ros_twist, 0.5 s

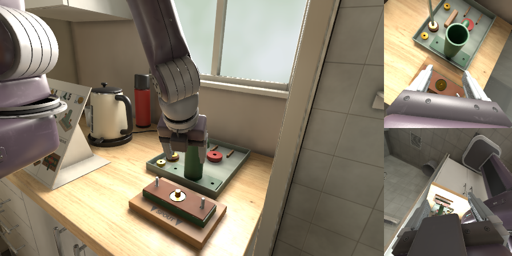R 342 -113 323, 3 43 -90, -80 -53 -28, 94. L 258 423 139, -17 47 -87, 93 37 1, 71. Base. Camera 493 44 375, -47 81 -35, 85 52 6

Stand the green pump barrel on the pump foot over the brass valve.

right_twist: {linear: {x: -0.001, y: 0.002, z: 0.000}, angular: {x: 0.00, y: 0.00, z: 0.00}}
right_gripper: {position: 0.094}
left_twist: {linear: {x: -0.025, y: 0.118, z: 0.104}, angular: {x: 0.00, y: 0.00, z: 0.23}}
left_gripper: {position: 0.073}
cmd_vel: {linear: {x: 0.000, y: 0.000}, angular: {z: 0.000}}
